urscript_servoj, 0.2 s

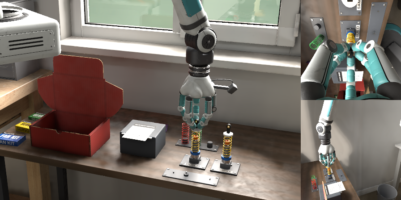R joints 9 60 94 -1 26 -169, 590 -88 138, 0 0 -100, -94 34 0, 17, tips 0 -16 147, 16 -5 147, 10 14 147, -10 14 146, -15 -5 147. Torso joints 888. Base. Camera -226 -966 661, 55 75 -36, 81 -59 1
servoj([0.1645, 1.0470, 1.6459, -0.0091, 0.4472, -2.9491])
rq_move(227)
set_thumb([0.000, -0.016, 0.147])
set_index([0.016, -0.005, 0.147])
set_middle([0.010, 0.014, 0.147])
set_ring([-0.010, 0.014, 0.146])
set_little([-0.015, -0.005, 0.147])
set_torso([0.888])
set_base([0.000, 0.000, 0.0000])

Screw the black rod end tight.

servoj([0.1632, 1.0509, 1.6403, -0.0104, 0.4499, -2.9379])
rq_move(243)
set_thumb([0.000, -0.012, 0.147])
set_index([0.011, -0.004, 0.147])
set_middle([0.007, 0.009, 0.147])
set_ring([-0.007, 0.010, 0.146])
set_little([-0.011, -0.003, 0.147])
